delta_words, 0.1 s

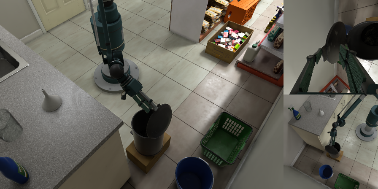R 22 1033 691, 64 66 -39, -47 74 48, 70. Camera 1837, -3 79 61, 100 3 0

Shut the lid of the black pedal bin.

R left 28 down 12 away 25 ccw 1
